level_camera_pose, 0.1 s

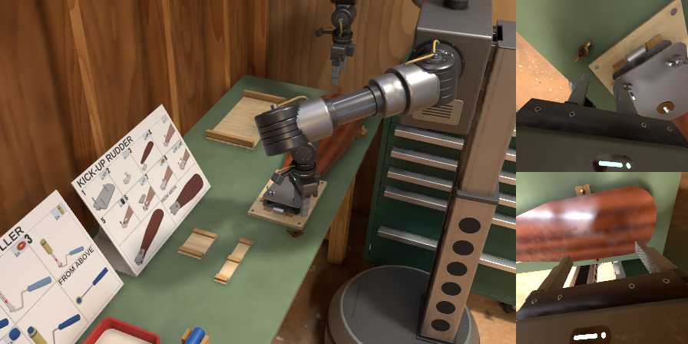R 283 920 1832, 0 100 0, 33 0 95, 110. L 128 1061 1279, 0 100 0, -30 0 96, 42. Base. Camera 1124, 0 59 81, 100 0 0
R571730708500600500533500595110 L532765570500600500470500596042 B500500500

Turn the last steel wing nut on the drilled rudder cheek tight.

R571730708499600500533500595110 L526765570500600500465500594042
